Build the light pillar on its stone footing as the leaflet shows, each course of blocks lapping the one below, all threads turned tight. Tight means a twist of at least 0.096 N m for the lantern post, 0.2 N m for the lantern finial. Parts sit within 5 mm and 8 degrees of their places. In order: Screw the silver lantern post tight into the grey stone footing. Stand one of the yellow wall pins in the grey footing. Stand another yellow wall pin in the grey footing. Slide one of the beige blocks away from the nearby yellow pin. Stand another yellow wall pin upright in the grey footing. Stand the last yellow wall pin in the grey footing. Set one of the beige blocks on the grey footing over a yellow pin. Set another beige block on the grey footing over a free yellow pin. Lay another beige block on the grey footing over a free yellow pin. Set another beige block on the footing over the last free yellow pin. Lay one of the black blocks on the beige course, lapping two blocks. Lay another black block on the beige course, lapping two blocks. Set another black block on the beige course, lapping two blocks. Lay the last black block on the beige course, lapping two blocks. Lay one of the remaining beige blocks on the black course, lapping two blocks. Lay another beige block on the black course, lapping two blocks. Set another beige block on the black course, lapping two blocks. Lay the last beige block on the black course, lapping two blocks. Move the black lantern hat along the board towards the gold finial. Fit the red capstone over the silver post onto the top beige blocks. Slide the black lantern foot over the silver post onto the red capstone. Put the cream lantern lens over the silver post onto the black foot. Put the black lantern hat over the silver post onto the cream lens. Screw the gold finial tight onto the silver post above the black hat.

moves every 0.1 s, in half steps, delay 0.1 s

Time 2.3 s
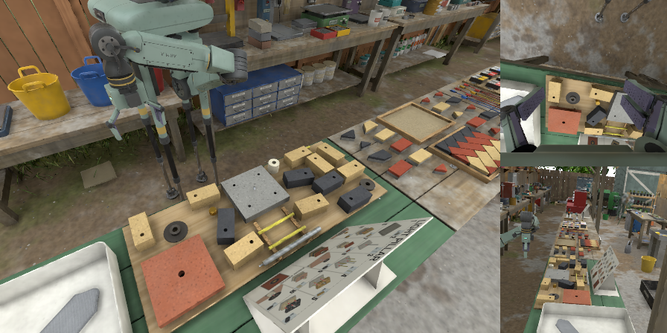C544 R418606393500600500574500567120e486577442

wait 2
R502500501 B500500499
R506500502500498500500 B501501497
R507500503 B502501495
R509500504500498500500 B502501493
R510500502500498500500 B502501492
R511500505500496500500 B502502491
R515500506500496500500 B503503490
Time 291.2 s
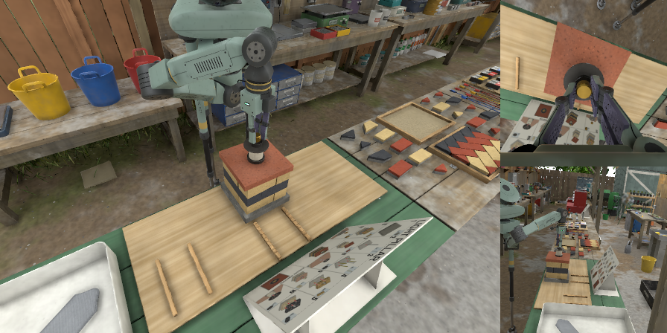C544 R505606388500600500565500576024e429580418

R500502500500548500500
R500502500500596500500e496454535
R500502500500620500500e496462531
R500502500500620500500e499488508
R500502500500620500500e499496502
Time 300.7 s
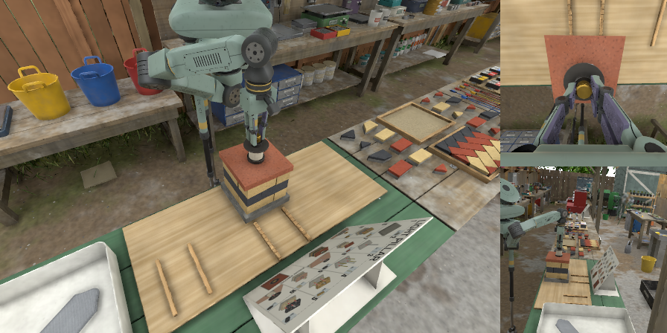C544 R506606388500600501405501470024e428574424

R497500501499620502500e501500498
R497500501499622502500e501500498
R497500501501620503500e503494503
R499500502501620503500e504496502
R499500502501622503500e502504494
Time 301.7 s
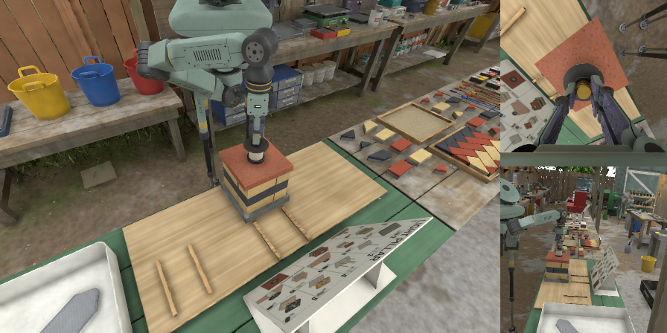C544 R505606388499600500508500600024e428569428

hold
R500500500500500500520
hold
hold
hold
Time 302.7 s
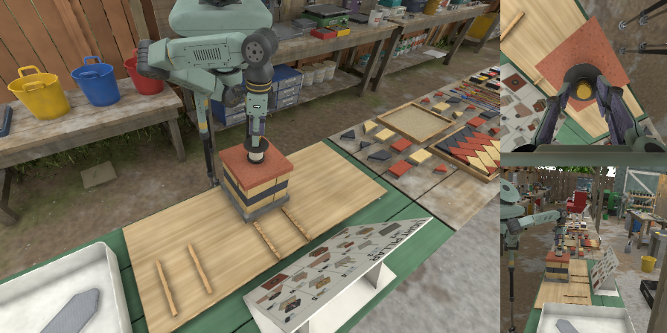C544 R505606388499600500504500600044e428571426

R500502500502384501500
R500502500500380500500
R500500500500378500500
R500500500502378501500e507528479
R500500500502378501500e502504496
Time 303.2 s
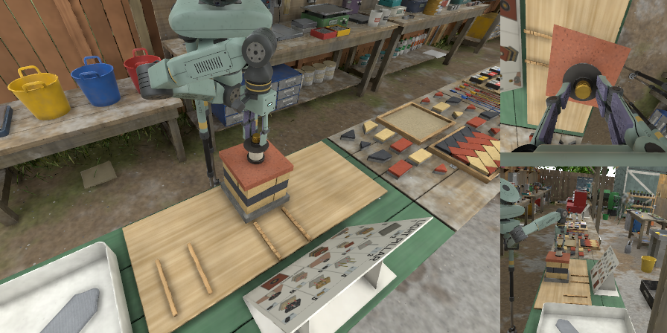C544 R505606388500600500422500562044e429582418

R502500501500378500500e497490507
R500500500500376500500e498494504
R500500500500380500500e501504498
R500500500502378501500e501502498
R500500500502380501500e499498502
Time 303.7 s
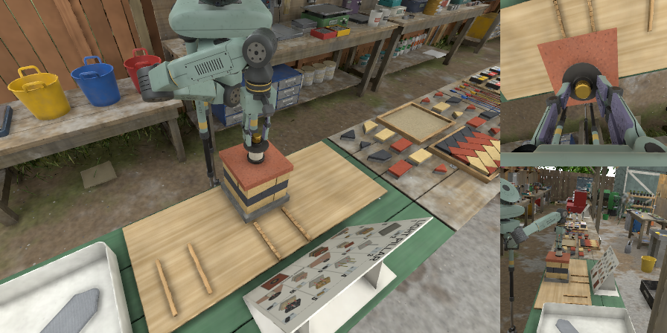C544 R505606388499600500414499448044e429582417

R500500500500376500500e501502498
R500500500501376498500e499506497
R500500500501376498500e500500500
R500500500500378500500e498492506
R500500500500378500500e502498501
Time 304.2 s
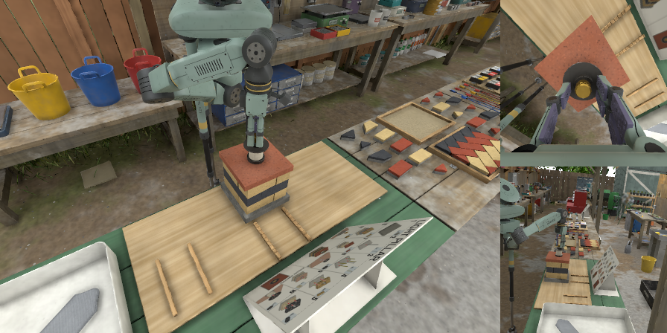C544 R505606387500600500498500400044e429583417

R500500500502376501500e503500499
R500500500502378501500e499498502
R500500500500378500500e501500498
R499500502500380500500e500506496
R500500500500378500500e500502500
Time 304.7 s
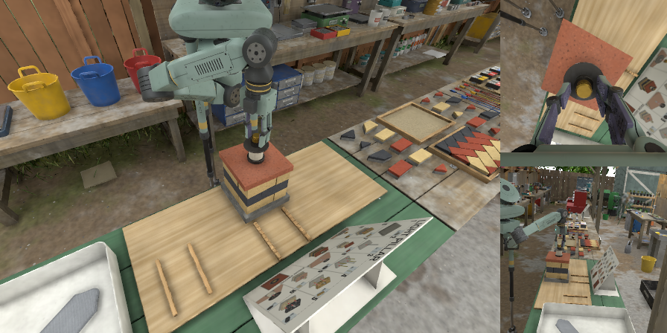C544 R505606388499600500588501453044e429582417

R500500500500378500500e500492506
R500500500500380500500e501504498
R500500500500380500500e502506494
R500500500502388501500e505516487
R500500500502430501500
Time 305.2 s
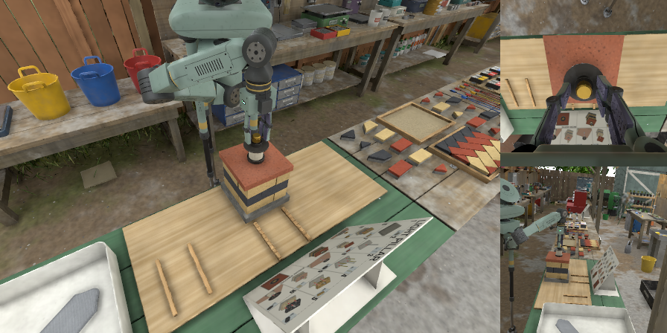C544 R505606388500600500581500559044e429583417

R500500500500470500500
hold
R500500500
R500500500500502500460
R500500500500502500460
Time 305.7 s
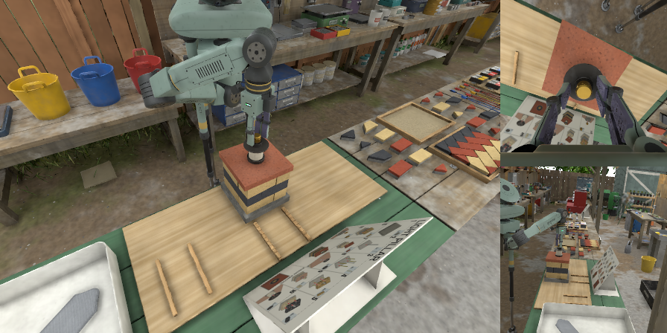C544 R505606388499600500558500581044e430585415

R500500500500500500460
R500500500500500500462
hold
hold
hold
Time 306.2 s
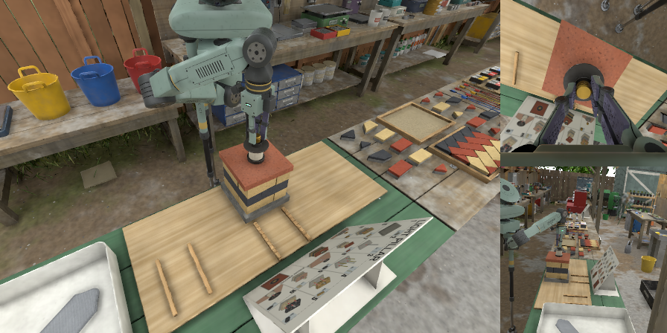C544 R505606388500600500559500581024e430585415

hold
R500500500500508500500
R500500500500548500500
R500500500499594502500e490452533
R500500500499618502500
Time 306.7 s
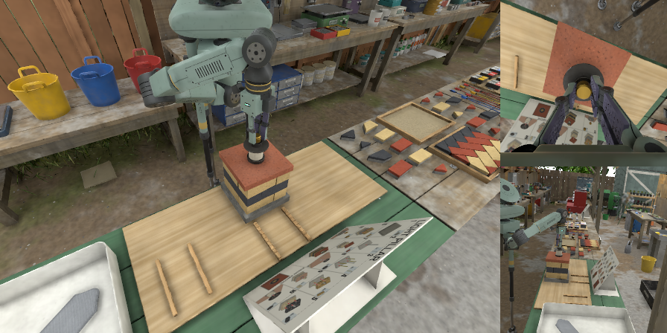C544 R505606388500600501569500572024e429584416

R498500499499620502500
R498500499499624502500e500466526
R498500499499624502500e501490507
R498500499499622502500e502504494
R498500499499620502500e503498499
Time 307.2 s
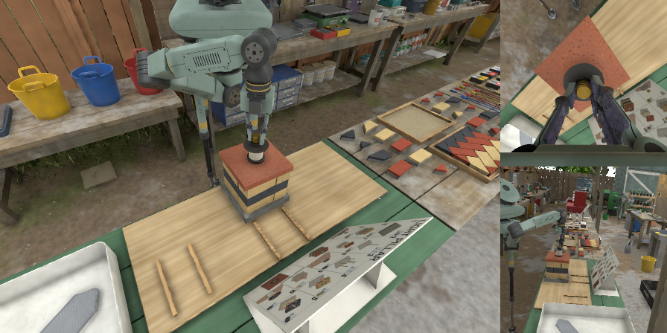C544 R506606388501600500592500461024e427575423

R498500499499620502500e504496502
R498500499501622503500e503498499
R498500499501622503500e503502497
R498500499502622501500e501496503
R498500499500620500500e501496503
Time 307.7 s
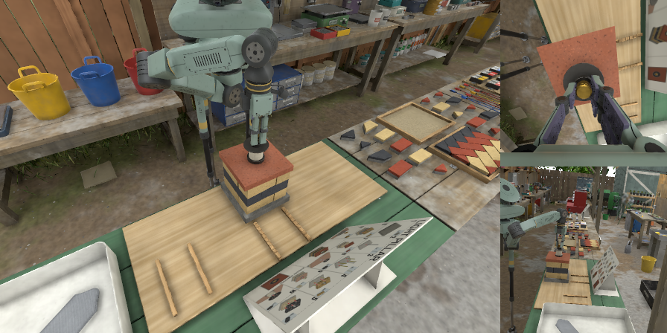C544 R506606388500600500507500400024e428574424

R498500499500622500500e500500500
R498500499500622500500e502504496
R497500501500622500500e500506496
R497500501500622500500e499498502
R497502501500620500500e499498502
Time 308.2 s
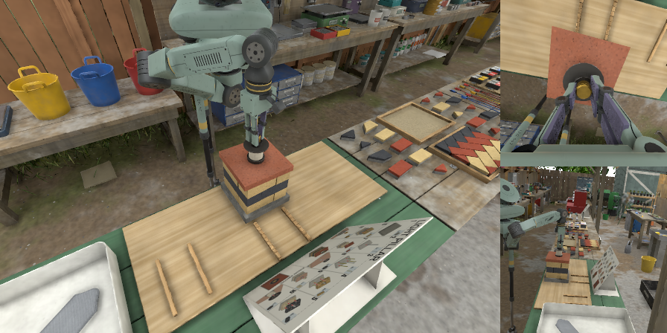C544 R506606388500600500420499440024e428574423

R497502501500620500500e499504497
R498502499500622500500e499504497
R500502500500622500500e499504497
R499502502500622500500e499498502
R499502502500620500500e497500501
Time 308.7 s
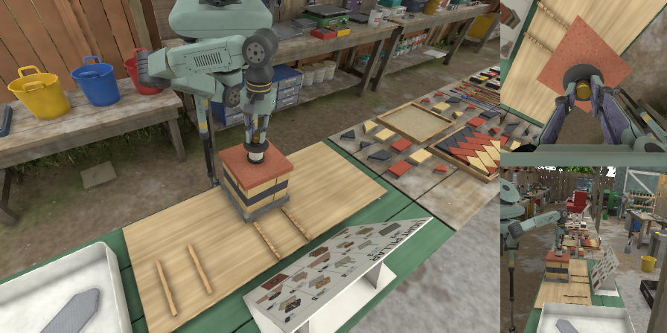C544 R505607388499600500411499546024e428574423

R500502500498622499500e499506497
R500502500498620499500e498490510
R500502500498612499500
R500502500497570501500
R500502500499528502500
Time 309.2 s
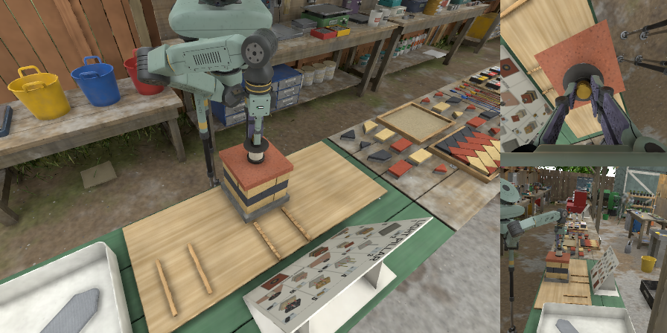C544 R505607388500600501498499600024e428570426

hold
hold
R500502500498498499520
hold
R500500500
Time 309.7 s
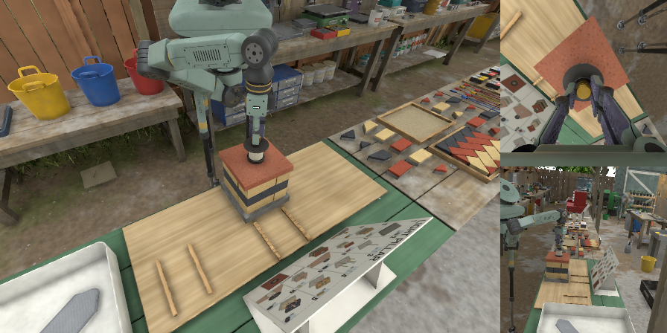C544 R505607388500600501511499599025e428568428

hold
hold
hold
R500500500500492500500
R500500500500452500500e499526478
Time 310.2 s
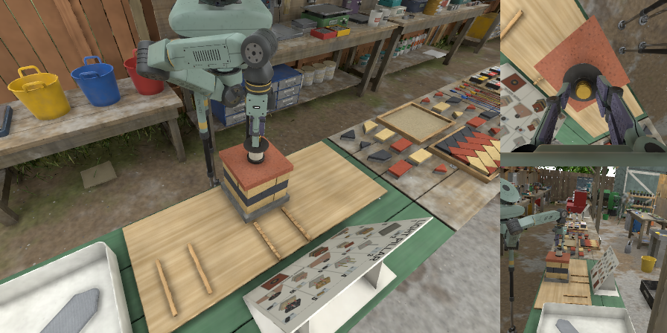C544 R505607388500600500510500599044e428569428

R500500500500408500500
R500502500500386500500
R500502500500384500500e507556457
R500500500502384501500e510544465
R500500500502382501500e508522482
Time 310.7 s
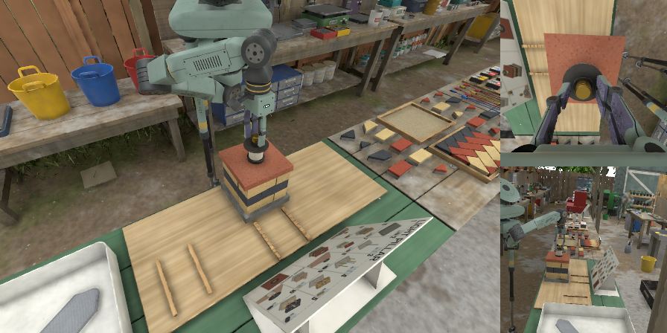C544 R505607388500600500438500579044e428579419

R500500500500382500500e502504496
R500500500500380500500e499498502
R500500500500380500500e501502498
R500500500500380500500e501502498
R502500501500382500500e499498502
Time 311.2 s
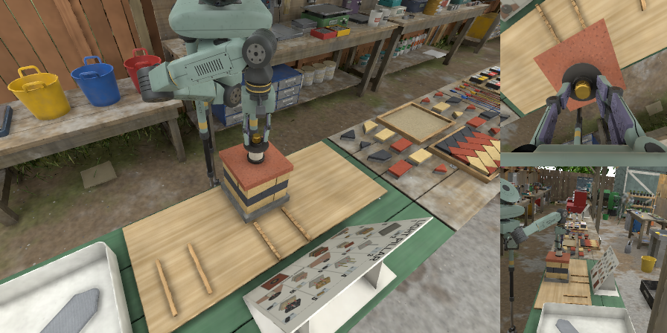C544 R505607388499600500402499482044e429582417

R500500500500382500500e500500500
R500500500500382500500e501504498
R500500500500382500500e499498502
R500500500502380501500e499498502
R500500500502380501500e501502498
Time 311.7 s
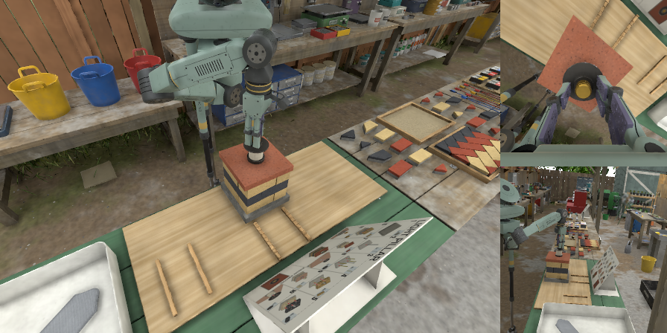C544 R505607388499600500469500405044e429583417

R500500500501380498500e501502498
R500500500501382498500e497498503
R500500500500382500500e501502498
R500500500500382500500e501502498
R500500500500384500500e499496502
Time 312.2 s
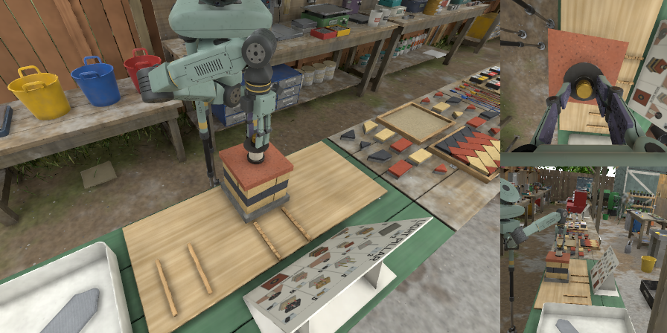C544 R505607388500600500570500429044e429583417

R500500500500382500500e500498500
R500500500500382500500e503500499
R500500500502378501500e501496503
R500500500500382500500e503500499
R500500500500392500500e502504496
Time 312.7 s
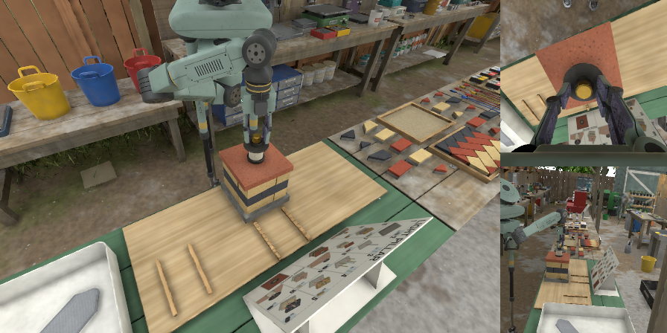C544 R505607388499600500593500538044e429583417

R500500500500428500500
R500500500500472500500
hold
hold
R500500500500502500460
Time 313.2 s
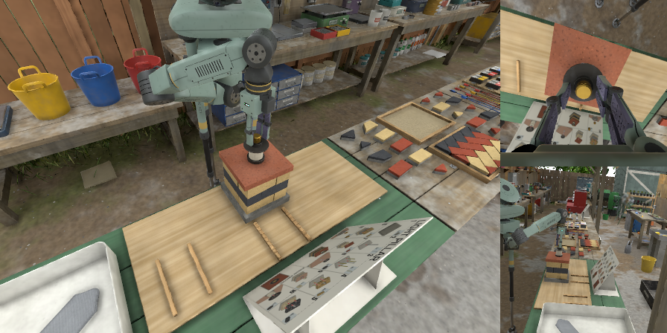C544 R505607388500600500568500573044e429584416

R500500500500500500460
R500500500500500500460
R500500500500500500462
hold
R500500500
